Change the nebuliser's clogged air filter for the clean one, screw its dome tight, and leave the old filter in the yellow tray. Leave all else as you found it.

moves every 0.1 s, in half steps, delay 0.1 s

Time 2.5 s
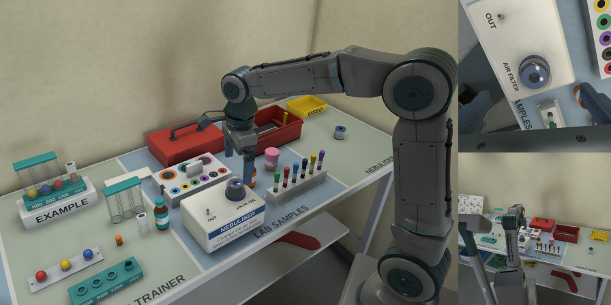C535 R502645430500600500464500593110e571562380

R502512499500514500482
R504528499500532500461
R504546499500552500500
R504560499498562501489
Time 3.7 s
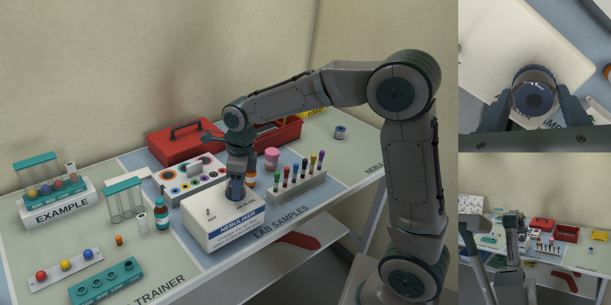C535 R503663430500600500518500598052e566564383

hold
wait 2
R501500502502452499500
R499500504502406499500
R500500506502386499500
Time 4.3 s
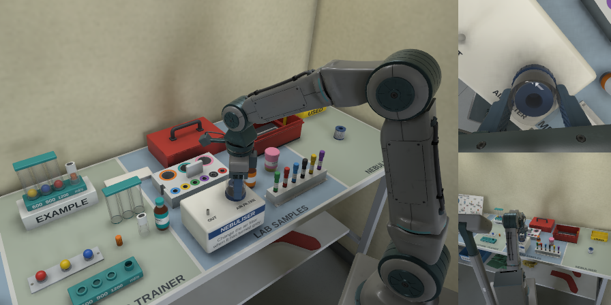C535 R503663430500600499485501599052e566564384

R497500505502384499500
R497500505502386501500
R495500504502386501500
R495500504502386501500
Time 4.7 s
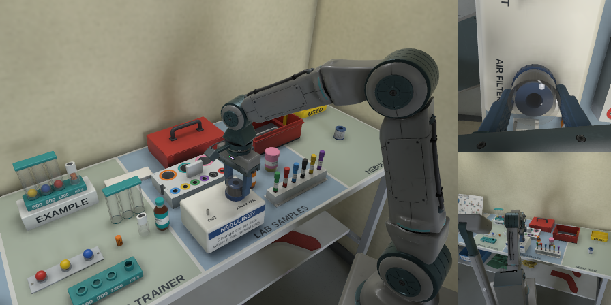C535 R502663431501600499415501553052e566565386

R494500502502386501500e509502514
R494500500502386501500
R494500500502386501500
R495500497501388502500
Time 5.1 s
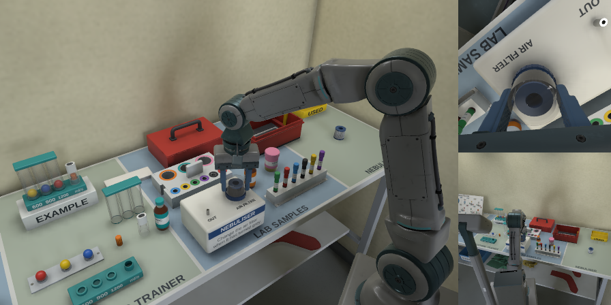C535 R501663432501600500404501472052e568565389

R495500497501388502500
R496500495501386502500
R496500495501386502500
R498500494501386502500
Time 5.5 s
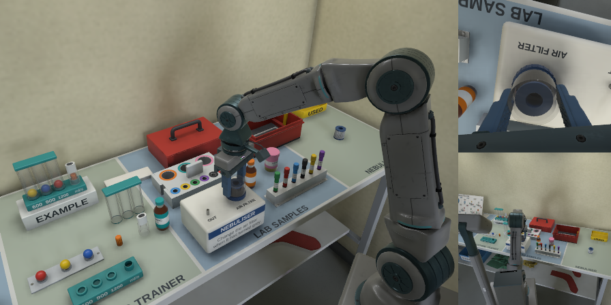C535 R500663431501600500467500405052e569566391

R498500494501386502500
R500500494501386502500e515500514
R502500493500386500500
R503500495500388500500
